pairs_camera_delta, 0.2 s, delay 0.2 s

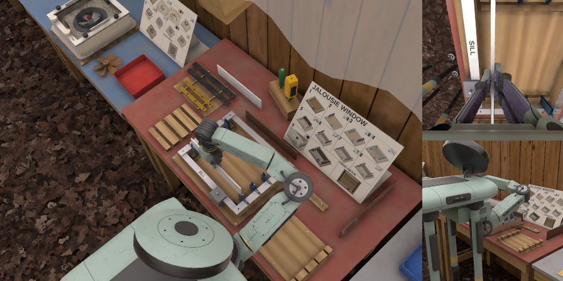R 16 94 1591, 13 52 85, 77 -59 25, 4. Base. Camera 1520, -12 -52 -85

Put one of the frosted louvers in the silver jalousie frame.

position x=+3 y=+13 z=+21 grip=-4 | base forward=+0 left=+0 turn_left=+0.0
